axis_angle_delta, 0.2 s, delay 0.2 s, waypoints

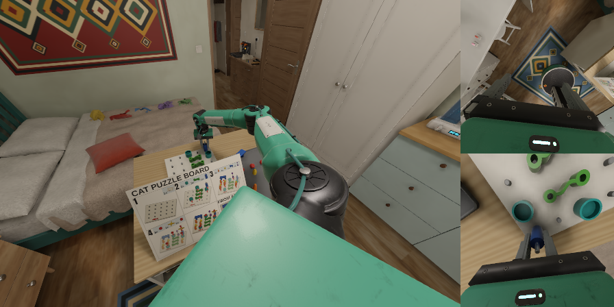R 664 -594 56, 1 0 -100, 75 66 1, 25. L 519 460 447, 0 0 -100, 0 -100 0, 110. Base. Head -55 43. Camera 103 -68 697, 42 -60 -68, -82 -57 0

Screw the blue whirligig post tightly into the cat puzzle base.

right position: 0.0 0.0 0.0; rotation: 0.01 0.01 -1.00 50.7; gripper: 2.1
left position: 0.0 0.0 0.0; rotation: 0.04 -1.00 -0.05 0.1
base: 0.0 0.0 0.0
